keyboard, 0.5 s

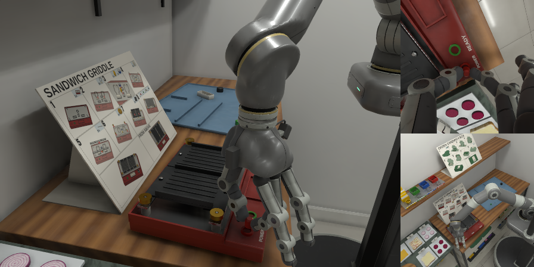R 100 363 439, 3 100 -4, 68 -5 -73, 10, tips 0 -19 175, 30 95 176, 0 14 178, -30 98 176. Base. Camera 1301, 1 42 91, 100 -3 0

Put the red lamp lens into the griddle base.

> a1 f5 x10
